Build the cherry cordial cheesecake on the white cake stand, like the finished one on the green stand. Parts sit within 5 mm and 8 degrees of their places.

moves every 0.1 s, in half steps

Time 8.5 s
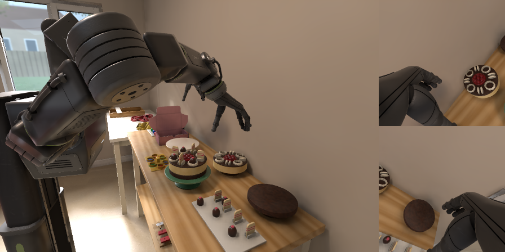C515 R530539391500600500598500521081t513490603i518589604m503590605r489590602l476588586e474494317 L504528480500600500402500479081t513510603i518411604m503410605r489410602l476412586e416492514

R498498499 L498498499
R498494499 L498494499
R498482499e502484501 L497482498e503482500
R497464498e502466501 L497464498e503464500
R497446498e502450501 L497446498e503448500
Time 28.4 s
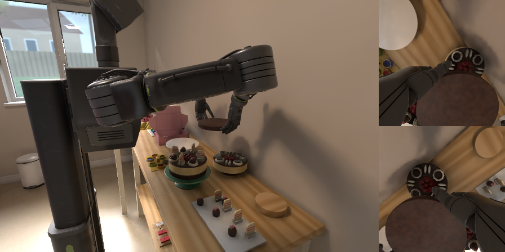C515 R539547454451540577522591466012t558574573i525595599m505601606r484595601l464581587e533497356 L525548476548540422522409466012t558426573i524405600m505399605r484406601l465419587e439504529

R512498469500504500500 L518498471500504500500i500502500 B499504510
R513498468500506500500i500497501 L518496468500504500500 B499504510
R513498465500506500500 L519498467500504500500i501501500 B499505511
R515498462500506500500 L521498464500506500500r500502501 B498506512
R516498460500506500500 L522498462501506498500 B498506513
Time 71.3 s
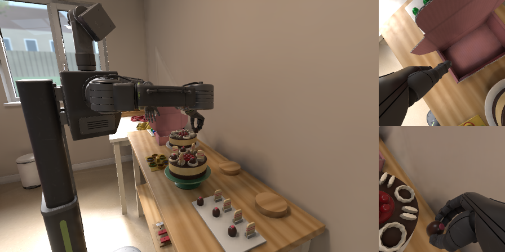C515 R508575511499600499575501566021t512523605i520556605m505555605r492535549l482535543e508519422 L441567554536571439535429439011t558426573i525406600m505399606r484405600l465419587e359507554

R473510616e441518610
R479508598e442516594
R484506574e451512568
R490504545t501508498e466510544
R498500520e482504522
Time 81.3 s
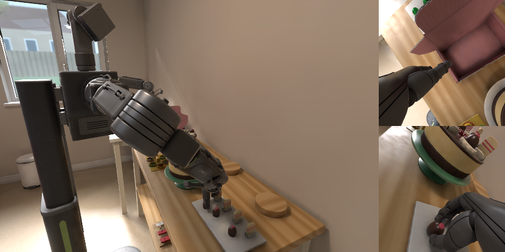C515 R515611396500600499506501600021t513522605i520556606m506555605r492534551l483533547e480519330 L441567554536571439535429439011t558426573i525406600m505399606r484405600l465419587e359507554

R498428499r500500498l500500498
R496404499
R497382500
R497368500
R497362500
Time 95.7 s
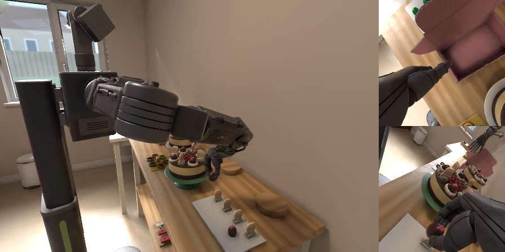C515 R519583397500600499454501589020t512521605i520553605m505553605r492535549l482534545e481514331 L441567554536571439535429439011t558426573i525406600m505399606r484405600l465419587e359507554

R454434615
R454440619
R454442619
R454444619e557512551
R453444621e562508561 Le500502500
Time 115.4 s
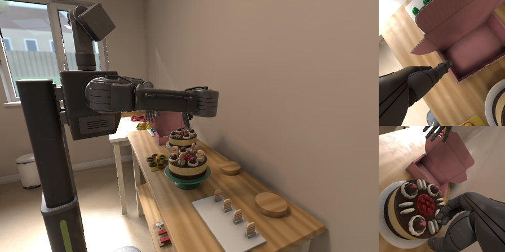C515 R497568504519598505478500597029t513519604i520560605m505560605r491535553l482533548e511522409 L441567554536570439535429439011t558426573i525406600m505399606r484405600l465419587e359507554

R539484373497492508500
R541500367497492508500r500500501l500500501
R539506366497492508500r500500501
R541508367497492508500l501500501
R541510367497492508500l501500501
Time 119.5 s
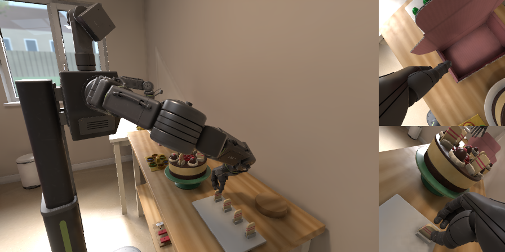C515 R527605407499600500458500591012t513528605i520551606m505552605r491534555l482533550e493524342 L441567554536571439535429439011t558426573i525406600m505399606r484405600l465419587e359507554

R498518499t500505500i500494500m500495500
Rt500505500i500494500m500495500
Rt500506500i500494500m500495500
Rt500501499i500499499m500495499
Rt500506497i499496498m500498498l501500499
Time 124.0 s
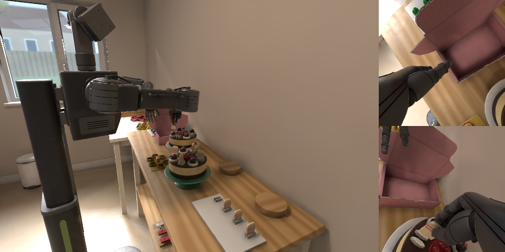C515 R474572532500600500537500593001t513532605i520546606m506546605r492535549l482535544e497524440 L441567554536571439535429439011t558426573i525406600m505399606r484405600l465419587e359507554

hold
hold
hold
hold
hold
R502498494
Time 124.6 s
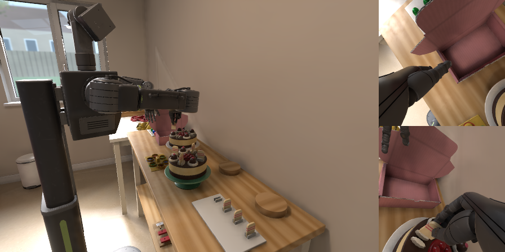C515 R474572532501600500536499593001t513532605i520546606m506546605r492535549l482535544e497525440 L441567554536571439535429439011t558426573i525406600m505399606r484405600l465419587e359507554

hold
hold
hold
R499510494500502500500
R497518493
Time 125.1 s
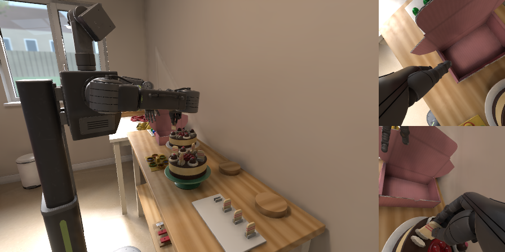C515 R475573532501600500537499593001t513532605i520546606m506546605r492535549l482535544e497525440 L441567554536571439535429439011t558426573i525406600m505399606r484405600l465419587e359507554

R497526493
R496524495500502500500
R498524496
R498520496
R500512497
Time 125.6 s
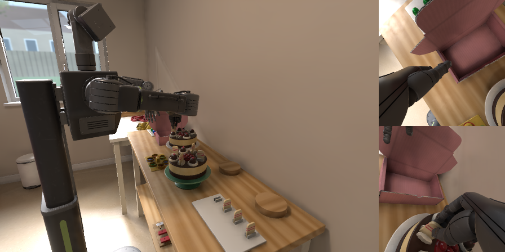C515 R474578532501600500538500593001t513532605i520546606m506546605r492535549l482535544e496528440 L441567554536571439535429439011t558426573i525406600m505399606r484405600l465419587e359507554

hold
R500500497
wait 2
R500500497499500502500t501504499i500497499m500498499
Rt499500500i500499500m500499500
Rt500499500i500501500m500501500
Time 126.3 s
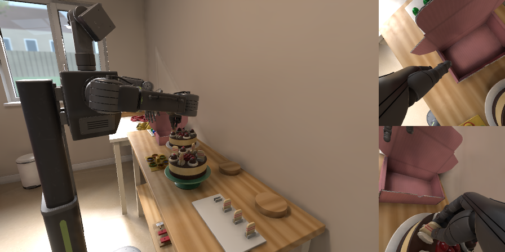C515 R474579532500600500538500593003t513531605i521546606m506547605r492535549l482535544e496529440 L441567554536571439535429439011t558426573i525406600m505399606r484405600l465419587e359507554

R498496496t500499500i500502500m500502500
R498484496t500498500i500503500m500503500
R498464496t500498500i499503500m500503500
R501438496t500492500i499509500m500508500r500500502l500499502
R505418486502498501500t500490499i500511499m500511500l500498503e514456490
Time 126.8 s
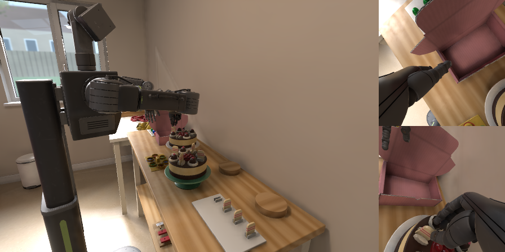C515 R474574532500600500538500593012t513527605i520551606m506552605r492535549l482534544e497526440 L441567554536571439535429439011t558426573i525406600m505399606r484405600l465419587e359507554

R518420454502492501500m500508500r500497503l501498503e534454463
R533438416500486500500r500498503l501499502
R547466386500482500500t500498500r500499503
R552488372500478500500r500500502l500500502
R553502368500478500500
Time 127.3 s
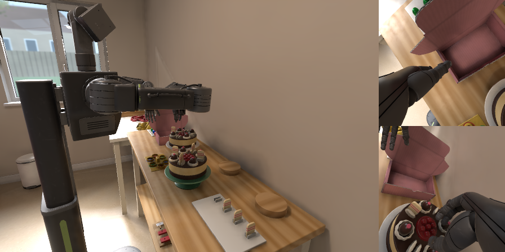C515 R482563513500600501527499596028t513519604i520560605m506559605r492533554l482532549e507521424 L441567554536571439535429439011t558426573i525406600m505399606r484405600l465419587e359507554

R553510368499478502500r500500501e539502363
R553512368497478500500r500500501l500500501
R553512368497478500500
R552512365497478500500r500501501
R552512365499478502500
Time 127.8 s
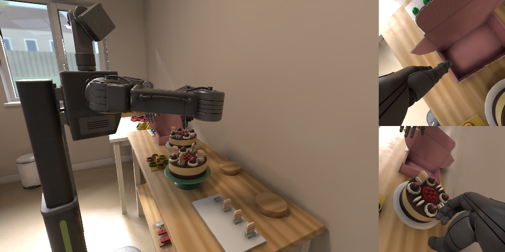C515 R494565485500600500512500599028t513519604i520560605m506559605r492534555l482532550e513521393 L441567554536571439535429439011t558426573i525406600m505399606r484405600l465419587e359507554

R554512366500478500500
R554512366500478500500
R554510366500478500500
R553510368499478502500e453486377
R553512368499478502500
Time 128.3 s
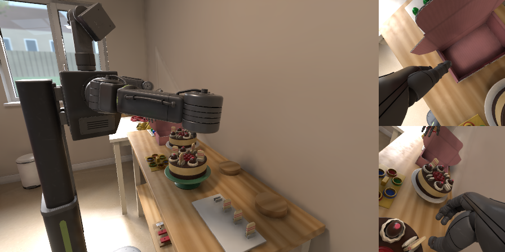C515 R505567457500600501495499600028t513519604i520560605m506559605r492534555l482532550e507520362 L441567554536571439535429439011t558426573i525406600m505399606r484405600l465419587e359507554

R554512369497478500500
R556512368498478499500
R556512368500478500500
R553512368500478500500
R553512368500478500500
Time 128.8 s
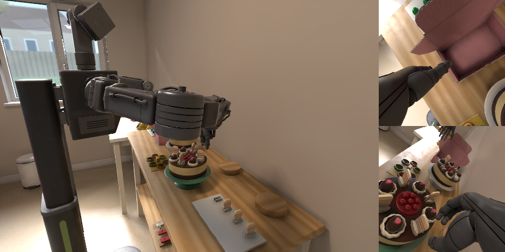C515 R516570433500600501481499598028t513519604i520560605m506559605r492534555l482532550e494517342 L441567554536571439535429439011t558426573i525406600m505399606r484405600l465419587e359506554

R553510368498478499500
R553512368497478500500
R553518368497478500500
R551530374499480502500
R545556389500482500500
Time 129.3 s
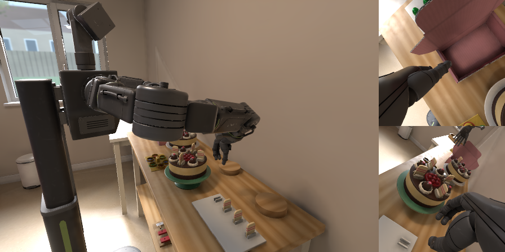C515 R528574403499600500464499593028t513519604i520560605m506559605r492534555l482532550e486515334 L441567554536571439535429439011t558426573i525406600m505399606r484405600l465419587e359506554

R535584410500484500500
R523606437
R511610464498494499500
R503594482
R499570494
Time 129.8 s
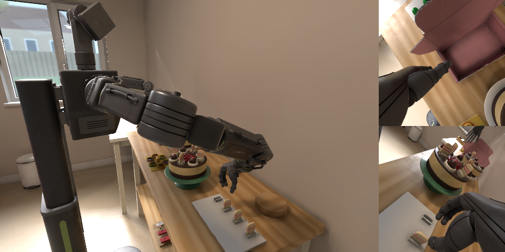C515 R533593393499600501459499591028t513519604i520560605m506559605r492534555l482532550e489519337 L442567554536571439535429439011t558426573i525406600m505399606r484405600l465419587e359506555

R497538498
R496516499
R497504498
R498500499
hold
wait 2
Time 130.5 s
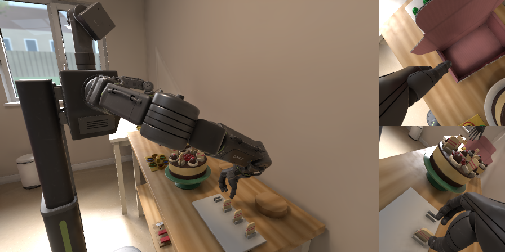C515 R533598393500600500459500591028t513519604i520560605m506559605r492534555l482532550e490520338 L441567554536571439535429439011t558426573i525406600m505399606r484405600l465419587e359506554

hold
R496498502
hold
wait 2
R499510502t500502500i500498500m499497500
R499520502498500499500t500505500i500496500m499495500
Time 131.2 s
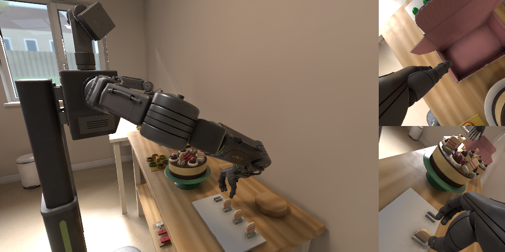C515 R532598393500600500459500591027t513519604i520559605m506559605r492534555l482532550e490520338 L441567554536571439535429439011t558426573i525406600m505399606r484405600l465419587e359506554

R499532502i500496500m500495500
R499536502t500504500i500496500m500495500
R500536500t500504500i500496500m500495500
R498530499i500496500m500495500
R498518499t500504500i500496500m500495500
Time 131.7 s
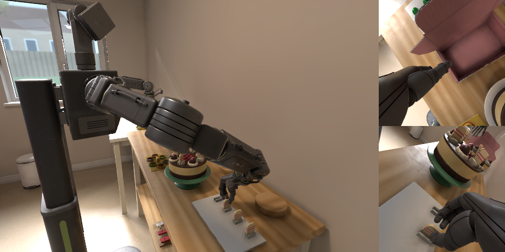C515 R533605393500600499459500591014t513525604i520553605m505551605r492534555l482532550e492523341 L441567554536571439535429439011t558426573i525406600m505399606r484405600l465419587e359506554

Rt500504500i500496500m500495500
R498502499t500504500i500495500m500495500
Rt500504500i500495500m500495500
Rt499504500i500495500m500496500
Rt499499500i500495500m500500499
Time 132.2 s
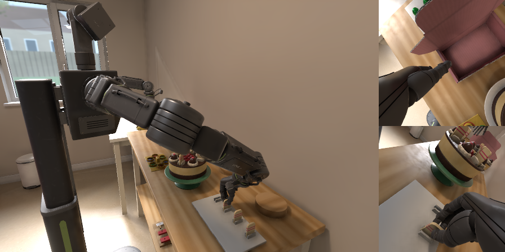C515 R533607393500600499459500591003t513530605i520546605m505545606r492534555l482532550e492524341 L441567554536571439535429439011t558426573i525406600m505399606r484405600l465419587e359506554

Rt500504498i499499499m500497498
Rt501509497i499498499m500495498r500500498l500501499
R498490499t501510497i499499499l501500498
R498476499t501508498r500500497l501500498
R498452499i499497499l501500498
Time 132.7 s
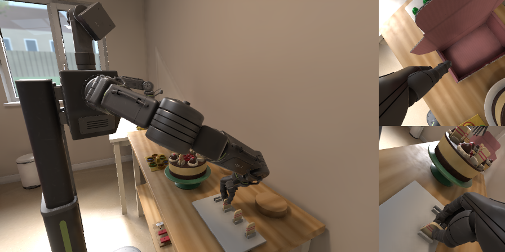C515 R533606393500600499459501591002t513531604i520545605m506544606r492534553l482533548e492523340 L441567554536571439535429439011t558426573i525406600m505399606r484405600l465419587e359506554

R497430500m499495497r500500498l500500498
R497404500
R497384500r500500498l500500498
R495372511500502500500
R489372529500506500500
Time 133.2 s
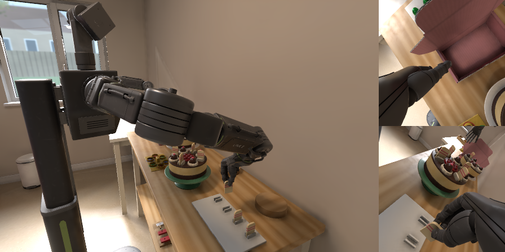C515 R533586394501600499459501591001t513531604i520546605m506544605r492534550l482533545e487517335 L441567554536571439535429439011t558426573i525406600m505399606r484405600l465419587e359506554

R484384557502510501500m499497498r500501498l500501499
R477408587502516501500
R474432609502520501500
R469454623502522501500
R467466629502524501500
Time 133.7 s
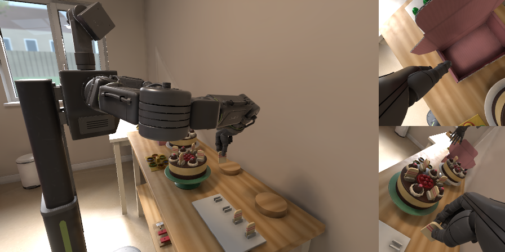C515 R528567412500600499470501595002t513531604i520546606m505544605r492535549l482534544e488516337 L441567554536571439535429439011t558426573i525406600m505399606r484405600l465419587e359506554

R466472633502524501500
R466474633503524500500e552512557
R466474633503524500500e555506567
R466474633501524498500e557506578
R466476633501524498500
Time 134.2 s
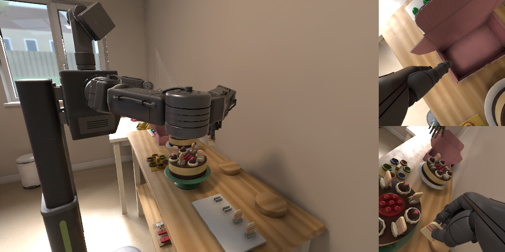C515 R522562437500600499485501599002t513531604i520546606m505544605r492535549l482534544e499518349 L441567554536571439535429438011t558426573i525406600m505399606r484405600l465419587e359506554

R465476635503524500500
R466476633503524500500t499507498m500497499r499501499l500501499
R466474633503524500500
R466476633501526498500e542494624
R466476633501526498500e534488628
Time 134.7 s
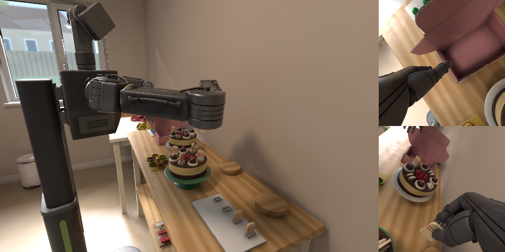C515 R515556469500600500505500600002t512531604i520546606m505545606r491536548l482535543e510519372 L441567554536571439535429438011t558426573i525406600m505399606r484405600l465419587e359506554

R466476633501524498500
R466476633503524500500
R467476632503524500500
R467478632501524498500
R467484632501524498500e483480640
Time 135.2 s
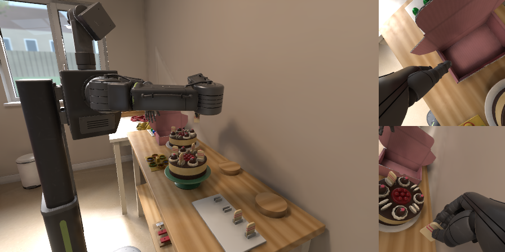C515 R508551498500600500523500597002t512531604i520546606m505545606r491536548l482535543e513516401 L441567554536571439535429439011t558426573i525406600m505399606r484405600l465419587e359506554

R467508624501524498500
R472542611501522498500
R479576584501516498500
R489600549501510498500
R495600521
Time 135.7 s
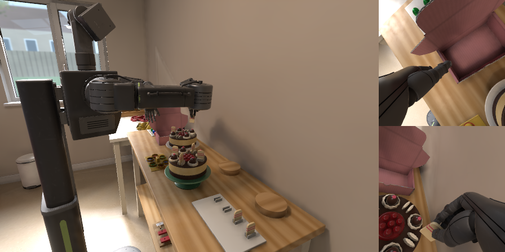C515 R503560520500600500536500593002t512531604i520546606m505545606r491536548l482535543e508519423 L441567555536571439535429439011t558426573i525406600m505399606r484405600l465419587e359507554

R498584503
R500556497
R501530496
hold
hold
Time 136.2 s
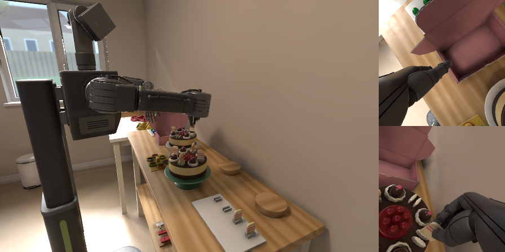C515 R503572521500600500537500593002t512531604i520546606m505545606r491536548l482535543e506525424 L441567554536571439535429439011t558426573i525406600m505399606r484405600l465419587e359507554

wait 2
R498498496
hold
R500504497502496501500
R500510497503492500500
R501516496504490501500
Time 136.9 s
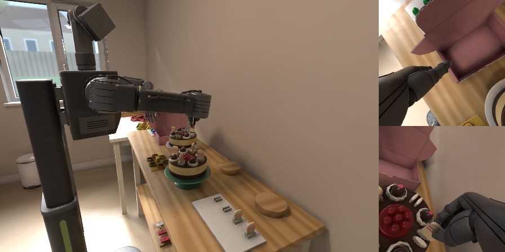C515 R503573521500600501534499594002t512531604i520546606m505545606r491536548l482535543e506526423 L441567554536571439535429439011t558426573i525406600m505399606r484405600l465419587e359507554

R501520496504490501500
R501520496503492500500
R498520496
R498518496
R498516496e498502503
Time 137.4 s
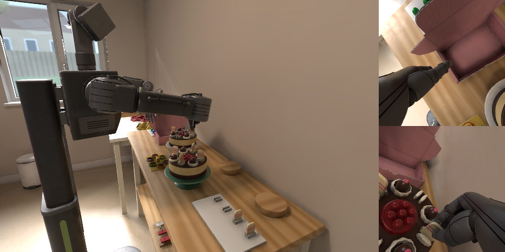C515 R503578521500600502530498595002t512531604i520546606m505545606r491536548l482535543e506529422 L441567554536571439535429439011t558426573i525406600m505399606r484405600l465419587e359507554

R500510497
hold
hold
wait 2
Rt501506498i499496498m500496498
R499498494
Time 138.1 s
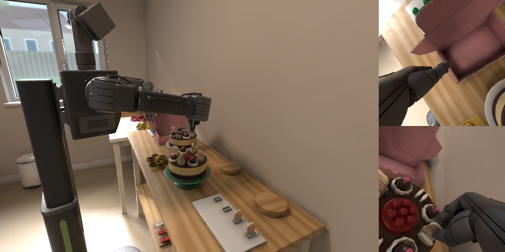C515 R503579521500600502530498595002t512531604i520545605m505545606r491536548l482535543e506529422 L441567554536571439535429439011t558426573i525406600m505399606r484405600l465419587e359506554

hold
hold
R501498496
hold
hold
hold
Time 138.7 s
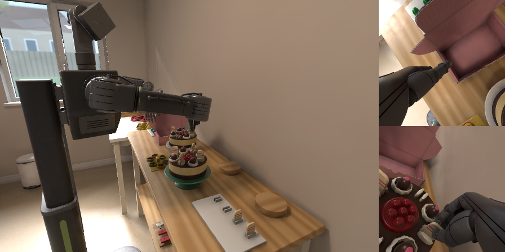C515 R503579520500600502530498595002t513531604i519545605m505544606r491536548l482535543e506529422 L441567554536571439535429439011t558426573i525406600m505399606r484405600l465419587e359506554

R498500499t500504499i500499499m500498499
R498500499500498500500t500499500i500499500m500499500
Ri500501500m500501500
R498496499t500498500i500502500m500502500
R500484497t500498500i500503500m500503500
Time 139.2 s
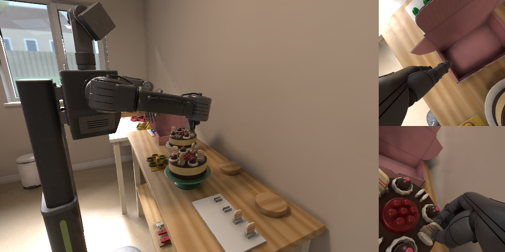C515 R503579521500600502529498596005t513529605i520547605m505546606r491536548l482535543e506529422 L441567554536571439535429439011t558426573i525406600m505399606r484405600l465419587e359506554

R500464497t500497500i500503500m500503500
R499438494t500492500i500508500m500510500r500500501l500500501
R500418486501498498500t500491500i500511500m500512499r500500503l501498503
R511424451501494496500t500494500r500499503l500498504
R520446411501488491500t500497500r501497504l500499502e531468416
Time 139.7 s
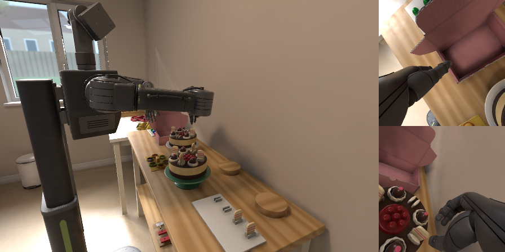C515 R504566517502600503527497596027t512520605i520559605m505559605r491535551l482533547e508523420 L441567555536570439535429439011t558426573i525406600m505399606r484405600l465419587e359506554

R527476379501484488500r500498503l500500501
R531500365500482486500r500499503l501500501
R533514361500480486500
R533520361498480486500l500500501
R530522362498480486500r500501501l500500501
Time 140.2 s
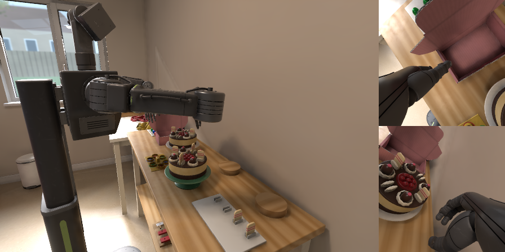C515 R511566489512599505514494599028t512519605i520559605m505560605r492533554l482533548e513522392 L441567554536571439535429439011t558426573i525406600m505399606r484405600l465419587e359507554

R530522362498480486500l500500501e483494360
R531522360498480486500l500500501e472492364
R531522360499482487500r500500501l500500502e461492366
R531524360499482487500e451488369
R530524362500482486500
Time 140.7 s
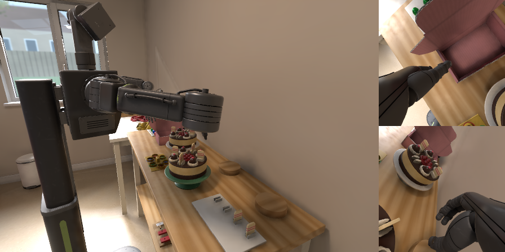C515 R518570460522597507499493600028t512519605i520559605m505560605r492534556l482533550e507520363 L441567554536571439535429439011t558426573i525406600m505399606r484405600l465419587e359506554

R530522362499480484500
R532522363499480484500
R532522363498480486500
R532522363499482487500
R532522363500482486500
